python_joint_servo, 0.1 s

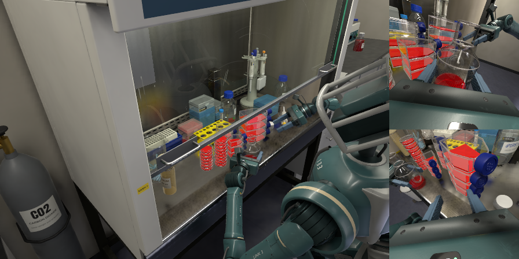R joints 103 91 -97 126 107 -38 -18, 444 -255 890, 59 61 -53, 73 -69 3, 58. L joints 26 25 -35 120 -107 39 -27, 435 -42 854, 34 -94 -6, -94 -34 -1, 71. Torso joints 196. Camera -94 741 1535, 64 -57 -51, -68 -73 -5
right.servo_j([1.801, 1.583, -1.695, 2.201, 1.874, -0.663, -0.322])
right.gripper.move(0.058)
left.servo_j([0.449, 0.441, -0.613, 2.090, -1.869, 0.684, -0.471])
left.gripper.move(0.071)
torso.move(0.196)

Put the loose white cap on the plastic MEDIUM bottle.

right.servo_j([1.771, 1.559, -1.681, 2.010, 1.996, -0.751, -0.495])
left.gripper.move(0.062)
